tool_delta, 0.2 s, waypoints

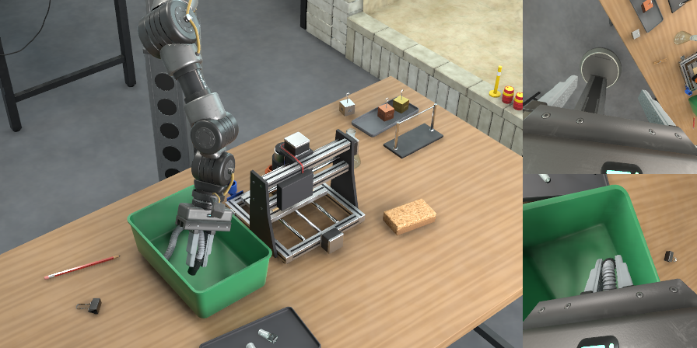R -154 1286 1272, -19 84 -51, -83 -41 -38, 20. L 127 973 2056, 0 100 0, -22 0 -98, 110. Base. Camera 1365, -1 64 77, 100 1 0

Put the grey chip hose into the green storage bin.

R507494521499499500480 L500499500 B500500500
